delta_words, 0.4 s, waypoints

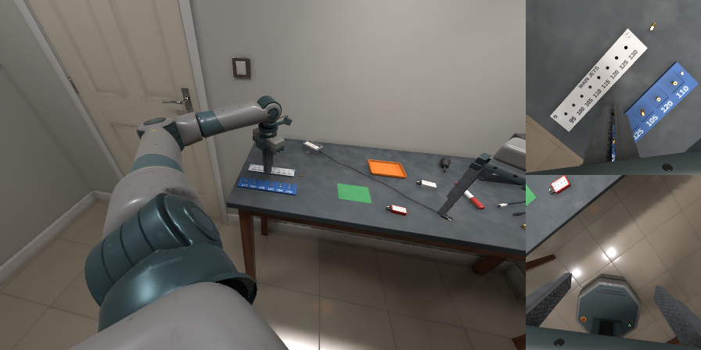R 416 331 228, 0 100 0, 54 0 -84, 128. L 19 533 673, 0 100 2, 63 1 -78, 5. Camera 583, 0 64 77, 100 0 0

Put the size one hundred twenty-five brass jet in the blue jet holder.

R right 0 tipaway 0 L left 19 down 24 near 42 tipnear 1 close 5
